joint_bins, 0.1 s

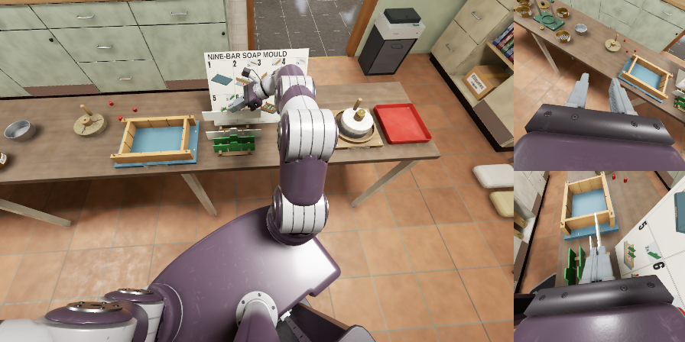R joints 34 37 59 32 -120 -73 -124, 558 -297 157, 41 72 -55, 87 -50 -1, 3. L joints 50 -13 34 102 -108 -45 -104, 437 403 390, 82 -6 -57, -9 -100 -1, 39. Torso joints 717. Base. Camera -4 -36 774, 39 -26 -88, -56 -83 0

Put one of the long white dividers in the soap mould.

125 127 129 129 129 130 129 0 128 128 128 128 128 128 128 107 128 128 128 128
